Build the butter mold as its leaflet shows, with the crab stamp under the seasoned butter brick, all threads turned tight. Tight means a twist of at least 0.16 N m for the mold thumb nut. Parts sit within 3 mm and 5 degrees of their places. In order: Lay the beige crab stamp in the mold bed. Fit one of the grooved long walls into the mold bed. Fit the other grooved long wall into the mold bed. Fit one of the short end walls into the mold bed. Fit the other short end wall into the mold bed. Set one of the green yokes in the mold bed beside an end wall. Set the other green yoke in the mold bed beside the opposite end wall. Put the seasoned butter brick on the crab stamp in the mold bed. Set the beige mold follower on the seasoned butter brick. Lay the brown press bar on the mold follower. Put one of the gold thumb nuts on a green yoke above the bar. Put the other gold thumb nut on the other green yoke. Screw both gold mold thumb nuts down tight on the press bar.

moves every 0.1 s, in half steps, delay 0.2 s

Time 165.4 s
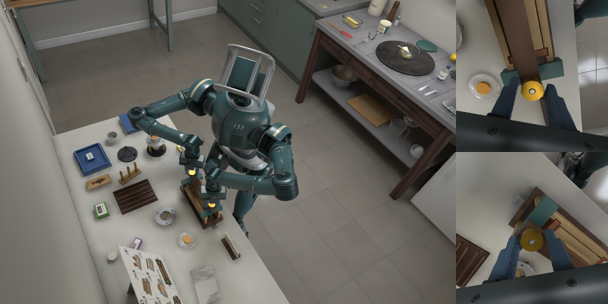C550 R481827489500600500599500485037e417778528 L507828448501600501600499508037e567740417

R500500500500454500500 L500500500500456500500e494488505
R500500500500408500500 L500500500500410500500
R500500500500392500500 L500498500499390499500
R500500500500390500500 L501500501500396500481
R500500500500388500500 L500500500500434500500
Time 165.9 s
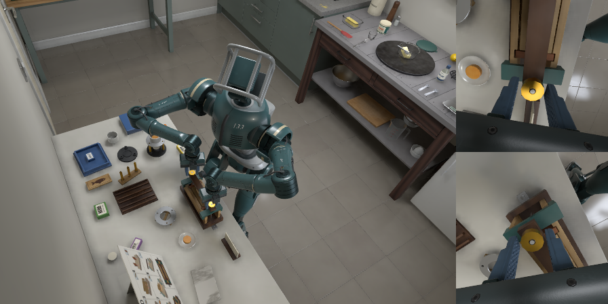C550 R481827489500600500596501528037e417777528 L507828448501600501588498548037e566738418

R500500500500390500500
R500500500501390499500
R500500500501388499500 L500500500500508500500
R500500500500390500500 L500500500500546500500e500502500
R500500500500390500500 L500500500500586500500
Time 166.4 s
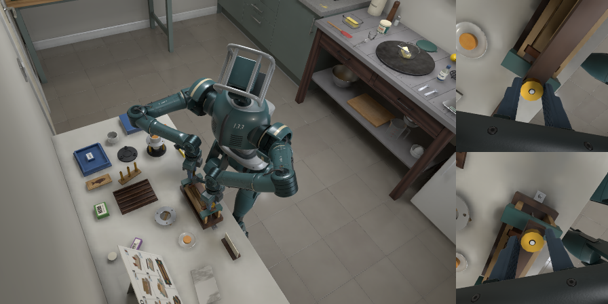C550 R481827489500600500525500597037e417776528 L507828448502600501563499578029e565737419

R500500500500388500500 L500500500500606500500
R500500500500386500500 L500500500500612500500
R500500500500388500500e499488501 L500500500500612500500e503512494
R500500500500388500500 L500500500500612500500
R500500500500390500500 L500500500500612500500
